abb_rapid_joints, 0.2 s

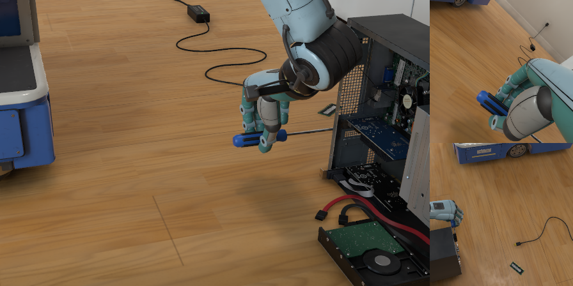R joints -61 107 7 31 43 70 -153, 443 614 94, -18 6 -98, -98 -7 18, 19, tips 19 38 148, 26 75 150, 4 74 149, -15 71 145, -33 71 130. Camera 1283 236 573, -83 29 -47, 32 95 3
MoveAbsJ [-60.6,107.4,6.6,31.0,43.2,69.8,-153.2], vmax, fine, tool0;
g_MoveTo 18.6;
Set_thumb [18.7,37.8,147.9];
Set_index [25.6,74.7,149.5];
Set_middle [4.3,73.6,149.5];
Set_ring [-15.2,70.8,144.5];
Set_little [-32.6,71.2,129.9];

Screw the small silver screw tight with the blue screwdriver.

MoveAbsJ [-60.4,106.2,7.7,32.3,43.6,69.0,-154.2], vmax, fine, tool0;
g_MoveTo 3.5;
Set_thumb [16.7,50.9,143.9];
Set_index [25.0,66.9,147.4];
Set_middle [4.7,67.9,147.7];
Set_ring [-14.9,68.9,144.3];
Set_little [-32.5,71.2,129.9];
